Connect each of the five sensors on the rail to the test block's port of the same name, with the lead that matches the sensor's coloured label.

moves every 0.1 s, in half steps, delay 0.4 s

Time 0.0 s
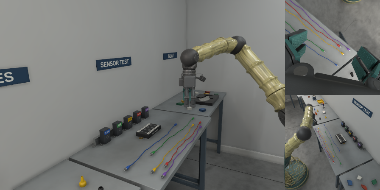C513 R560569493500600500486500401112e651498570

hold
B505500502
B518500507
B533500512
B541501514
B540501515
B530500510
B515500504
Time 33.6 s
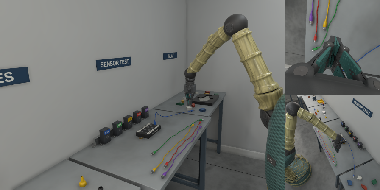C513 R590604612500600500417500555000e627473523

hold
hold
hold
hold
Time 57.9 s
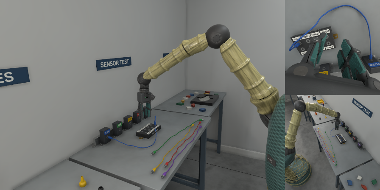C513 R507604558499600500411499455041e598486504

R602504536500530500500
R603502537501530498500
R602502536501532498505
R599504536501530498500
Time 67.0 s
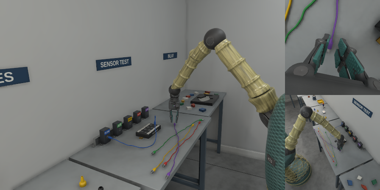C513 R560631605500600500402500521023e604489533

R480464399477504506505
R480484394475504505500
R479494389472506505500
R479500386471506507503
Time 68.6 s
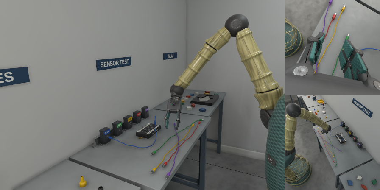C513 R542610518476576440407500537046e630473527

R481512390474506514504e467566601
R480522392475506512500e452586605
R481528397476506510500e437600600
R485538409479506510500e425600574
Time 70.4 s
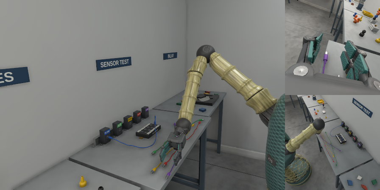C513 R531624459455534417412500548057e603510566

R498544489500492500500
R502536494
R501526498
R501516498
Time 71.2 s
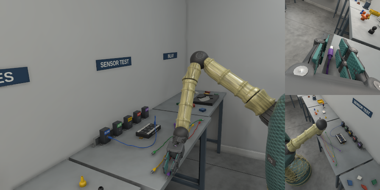C513 R531637456460534415409500542028e593519564

hold
hold
hold
hold
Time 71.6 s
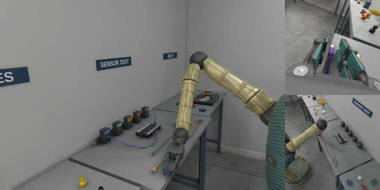C513 R531638456460534415409500542028e592520564

hold
hold
R498468506
R498434513502500497500e551448503
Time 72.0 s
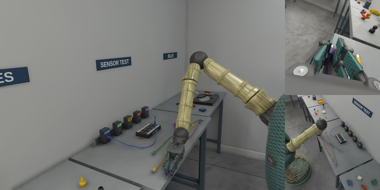C513 R531637456460534415409500542013e592519564

R499412519511500495500e574416488
R498404521517502492500
R496404527521502490500e599404473
R493404534524502490500e599406461
R490410549525502488500e595400429
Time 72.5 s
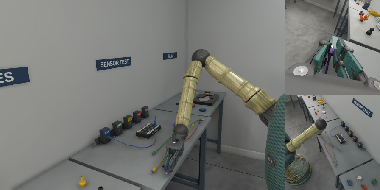C513 R531631458461535415409501542013e598514565

R490416561528502488500e591398400
R488430574531502487500e576410385
R488444589532502485500e556424366
R485462599533504484500e532442362
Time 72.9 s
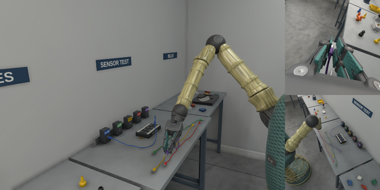C513 R530610464463550422410500543013e618493558

R483476602533504484500e508462372
R484486605533502484500e488478387
R484492608534502482500e473492401
R483496610534504482500e462500411
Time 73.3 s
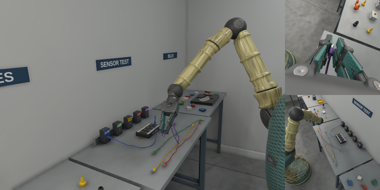C513 R528595481468569435410500544013e634474534

R484496608534504482500e453508420
R485498606536502483500
R484498608536502483500
R484498608534502482500
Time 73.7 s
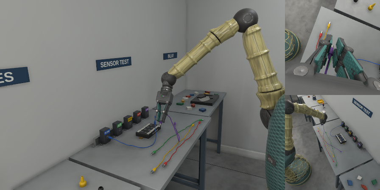C513 R525591504476586454411500546013e633469511

R483498610532502481500
R483502607531502483500
R484510605533502484500
R486526602530502484500
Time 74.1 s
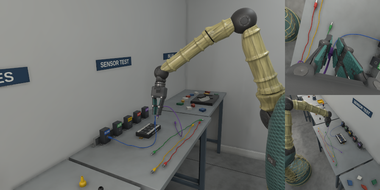C513 R522590528487596477412500548013e623471497

R485544596530502484500e425548500
R487564586529502486500e426554502
R490580571526502486500e422562490
R493586549523500487500e421564480
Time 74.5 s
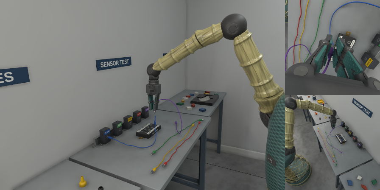C513 R519590552500600500413500550013e608478491

R494586530521500488500e430562474
R498574518515500493500
R499556509507500497500
R501532506
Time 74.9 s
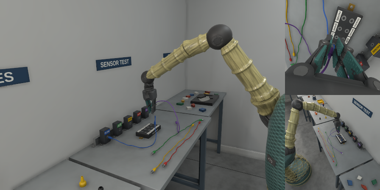C513 R516603571512598519414500551013e592490492

R502516501
hold
hold
hold
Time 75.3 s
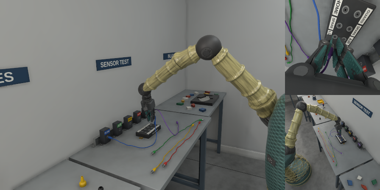C513 R516618576517594529414500552013e581500489

hold
hold
hold
hold
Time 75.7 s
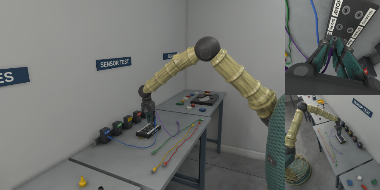C513 R516620576517594529414500552013e580501489

hold
hold
R499502502
R495516507
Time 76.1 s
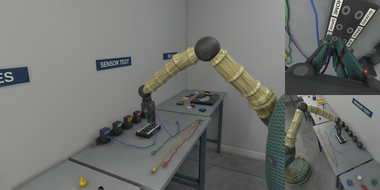C513 R516620576517594529414500551013e580501489

R493528510
R493530507
R495524504
R500516500
R501514498
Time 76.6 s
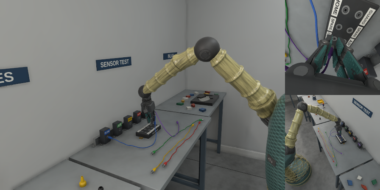C513 R515622577517594529414500552013e579502490

R500512500
R500512500
R500512500
R500514500
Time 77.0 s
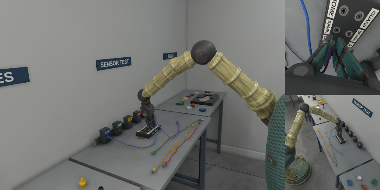C513 R514628578518594529414500552013e576505491

R500518500
R500520500500500500500
R500522500
R500520500
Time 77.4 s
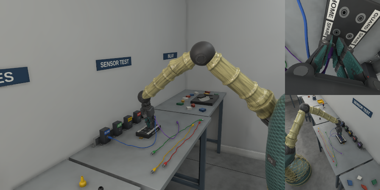C513 R514630578518594529414500552013e575507492

R500520500
hold
hold
R502508501
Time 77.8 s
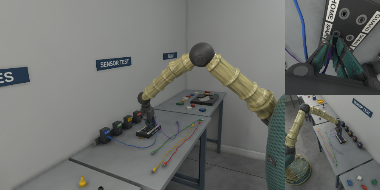C513 R514632578518594530414500552013e574508491

R502498501
R502496501
hold
hold
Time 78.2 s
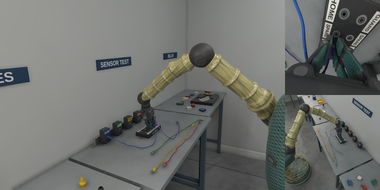C513 R514632578518593531414500552013e573509490

hold
hold
R501498498500500500510
R501498498500500500509
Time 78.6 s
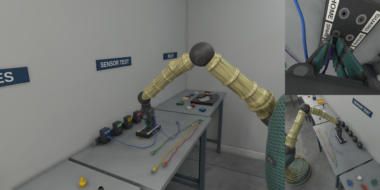C513 R514632578518594529414500552013e575507492

hold
hold
R500500500
hold
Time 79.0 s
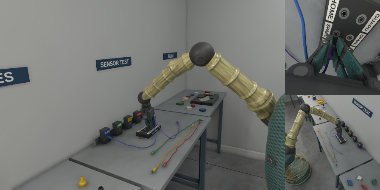C513 R514631578517594529414500552014e575507492

hold
R493468488
R490434479500498500503
R501408481499496502500
R521404495496492502505
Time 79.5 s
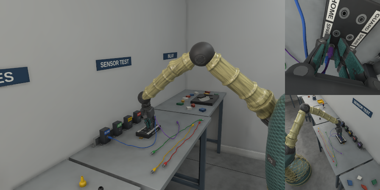C513 R514631578518594529414500552022e575507492

R546424524491486503500
R571454551489482505506e577430568
R581482565487480505500e575440588
R583498569487480505505e573452596
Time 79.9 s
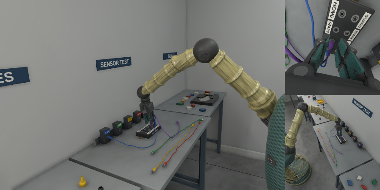C513 R513619575517594529414500550025e580501488

R583508569488480504500e572462603
R583512569486478503506e575470610
R582516571486478503500
R583522569486478503504
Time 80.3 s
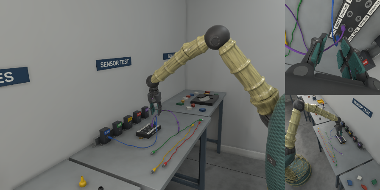C513 R527608584510597523408500539036e596487500

R582530568486480503500
R580538564487482501504
R571546556488484499500
R556552546491486499500
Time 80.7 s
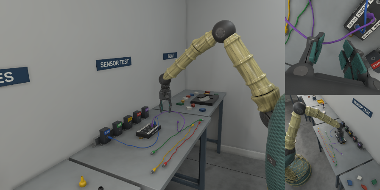C513 R546610599503599513403500523048e613480524

R541548533496490499500
R526538518497494501500
R514520507
R506506502
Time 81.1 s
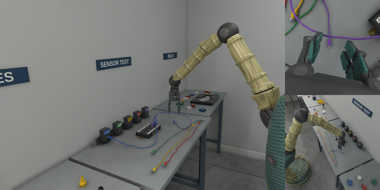C513 R563619612500600503400500508056e628482546

hold
hold
R500500500
hold
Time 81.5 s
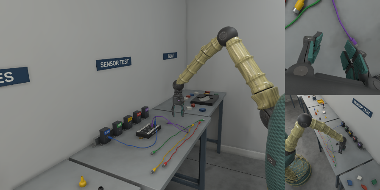C513 R569627618500600500400500503056e631485556

hold
hold
hold
hold
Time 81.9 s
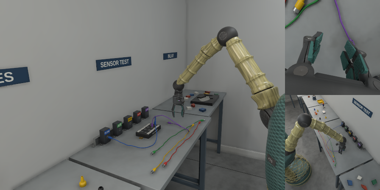C513 R570627618500600500400500503056e631485556

hold
hold
hold
hold
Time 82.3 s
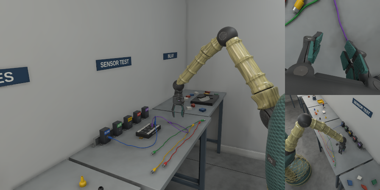C513 R570627618500600500400500503056e631485556

hold
hold
hold
hold
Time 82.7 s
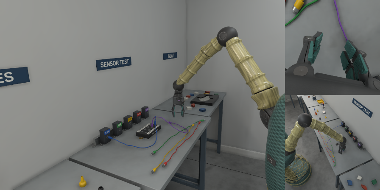C513 R570627618500600500400500503056e631485556

hold
hold
hold
hold
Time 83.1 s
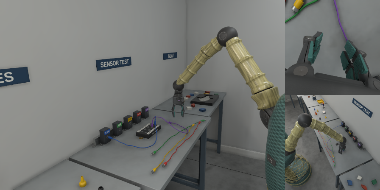C513 R570627618500600500400500503056e631485556

hold
hold
hold
hold
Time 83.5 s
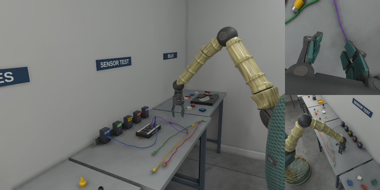C513 R570627618500600500400500503056e631485556

hold
hold
hold
hold
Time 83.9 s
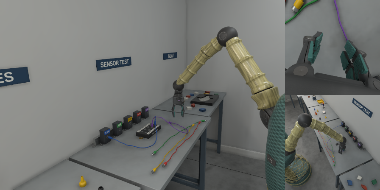C513 R570627618500600500400500503056e631485556

hold
hold
hold
hold
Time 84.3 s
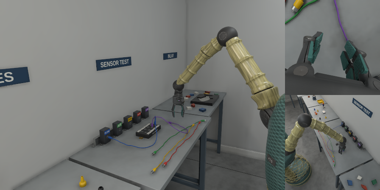C513 R570627618500600500400500503056e631485556

hold
hold
hold
R498498499500498500500
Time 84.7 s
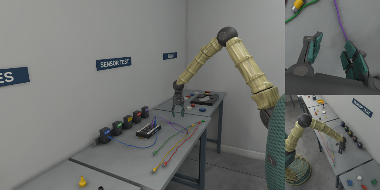C513 R570627618500600500400500503056e631485556

R491498499500486500500
R483498500500472500500
R481500504500466500500e514510526
R482500502501464498500e514512526
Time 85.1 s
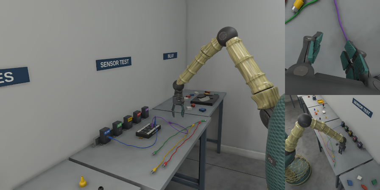C513 R570627618500600500400500503056e631485556

R484500501501466498500
R483498500500466500500
R483498500500464500500
R483498500500466500500
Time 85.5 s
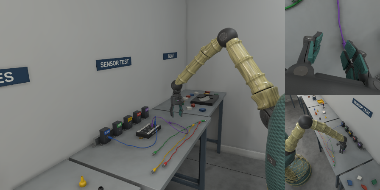C513 R566627618500600500402500482056e632487559

R483498500500466500500
R482498502502466501500
R476498503502474501500
R473498501500484500500
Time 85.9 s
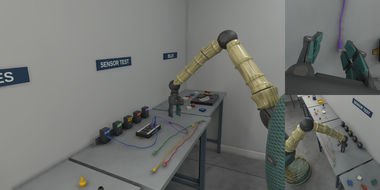C513 R562627619501600500410501456056e635489564

R478500500
R490500500500498500500
hold
R501498498
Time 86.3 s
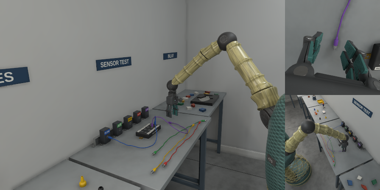C513 R557627620500600500422500437056e636492568

hold
hold
hold
hold
